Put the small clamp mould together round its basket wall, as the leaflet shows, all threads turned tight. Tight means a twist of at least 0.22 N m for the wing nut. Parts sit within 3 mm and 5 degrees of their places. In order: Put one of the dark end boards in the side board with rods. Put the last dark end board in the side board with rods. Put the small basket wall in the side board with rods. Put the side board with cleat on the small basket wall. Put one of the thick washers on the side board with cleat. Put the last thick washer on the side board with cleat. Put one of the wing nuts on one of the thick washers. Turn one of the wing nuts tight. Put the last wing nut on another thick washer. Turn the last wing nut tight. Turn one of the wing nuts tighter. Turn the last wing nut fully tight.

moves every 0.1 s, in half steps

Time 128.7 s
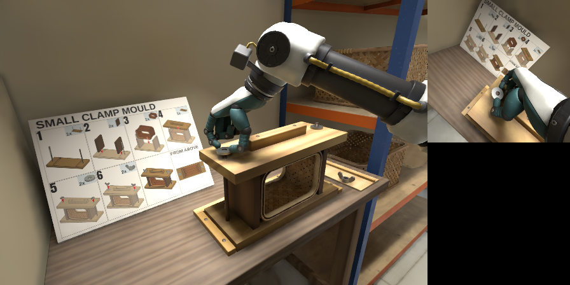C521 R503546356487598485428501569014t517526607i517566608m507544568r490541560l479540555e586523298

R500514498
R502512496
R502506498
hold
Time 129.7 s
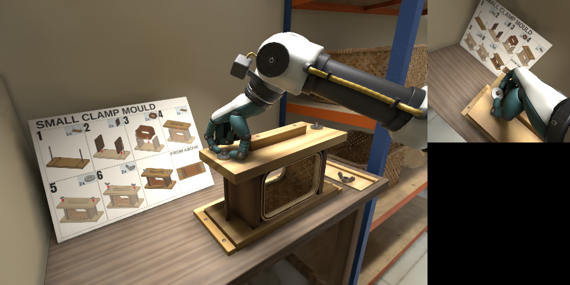C521 R503549356487598485428501569014t517526606i517566608m507544568r490541560l479540555e587524298

Rt499496500i499505500
Rt499491501i499511500m500500502r500500501l500500501
Rt499494500m500500504r500499503l500499502
Ri500505500m500500504r500498503l501499503
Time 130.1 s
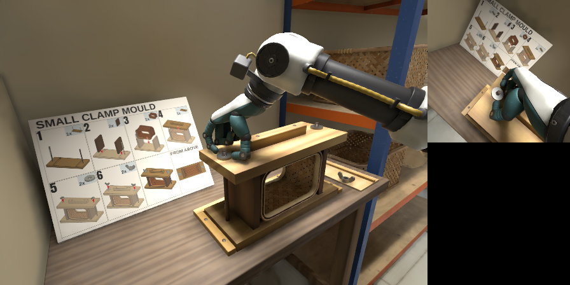C521 R503549356487598485428501569025t516519607i516574608m507544569r490541561l478540555e587524298

Rm500500503r500499503
R502488496m500500502r500500502l500500502
R502472496i500500499r500500502
R502460498r500500502l500500502
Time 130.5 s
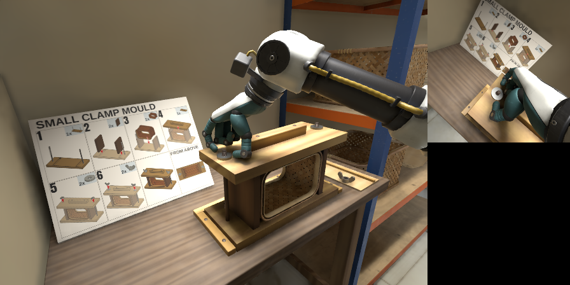C521 R504547355487598485428501569027t516518606i517576608m507544574r490540565l478539558e587524298

R500460498
R500472498
hold
hold
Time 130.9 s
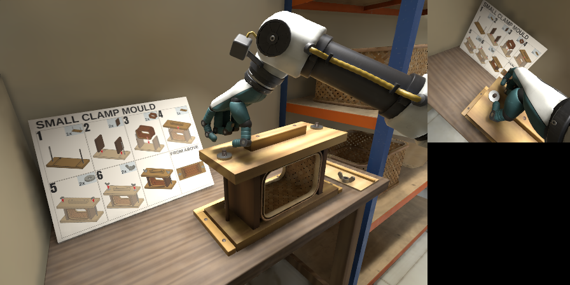C521 R503542355487598485428501569027t516518606i517576607m507544574r490540566l479539560e585523299

hold
Ri499500501
Rt501498504i499503506
Rt502491513i498512514m500500501
Rt500481516i499522515
R502496498t496474512i500524509
